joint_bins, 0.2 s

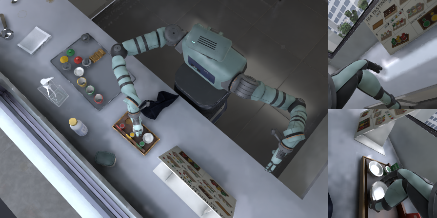R joints 88 52 -70 99 92 -62 37, 565 -47 36, 0 0 -100, 65 76 0, 52, tips 13 7 105, 18 71 106, 3 73 105. L joints -35 57 80 124 117 -109 48, 253 563 144, 0 -1 -100, -94 -34 0, 81, tips 13 10 103, 18 -89 104, 3 -89 105. Torso joints 171. Base. Camera 781 306 1479, -26 -22 -94, -68 73 2

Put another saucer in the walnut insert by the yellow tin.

126 127 128 127 126 129 127 117 128 128 128 128 128 128 128 128 128 128 128 128 128 128 128 128 255 128 128 128 128 128 128 128 128 128 128 128 128 128
